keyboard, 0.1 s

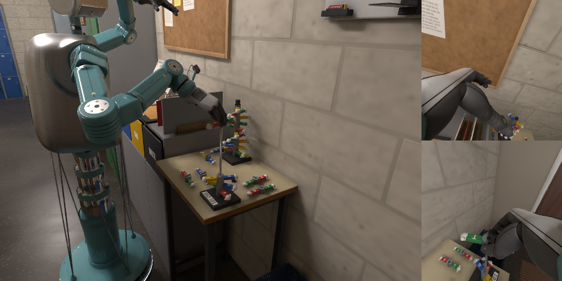R 35 284 858, 47 82 32, 57 -1 -82, 13, tips 15 27 124, 15 65 125, 6 45 64. L -197 -72 1353, 65 55 -52, -61 -3 -79, 96, tips 15 12 123, 21 -106 124, 4 -106 125. Base. Camera 595, 0 38 92, 100 0 0

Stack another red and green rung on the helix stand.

R> f3 x13
